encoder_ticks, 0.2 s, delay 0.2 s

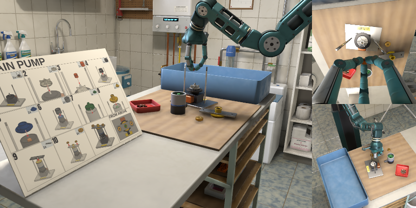R joints -30 34 91 -30 -96 -139, 541 198 171, 0 0 -100, -93 38 0, 8, tips 0 -11 151, 11 6 152, -11 6 152. Torso joints 811. Base. Camera -196 1160 371, 67 -68 -29, -71 -70 2
1712,2432,3084,1703,954,461,8,0,-11,151,11,6,152,-11,6,152,811,0,0,2048

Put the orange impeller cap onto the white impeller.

1756,2396,3024,1700,1034,515,0,0,1,145,-9,-4,139,9,-4,139,811,0,0,2048
